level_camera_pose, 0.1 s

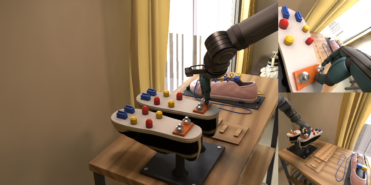R 172 429 864, 0 100 -1, 0 1 100, 15, tips 13 20 104, 13 59 105, 6 38 53. Base. Camera 612, -2 42 91, 100 6 0
R543607466500600499500501600015t500500500i500500500m500500500 B500500500

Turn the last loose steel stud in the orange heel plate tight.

R543607466501600499442501581016m500499506
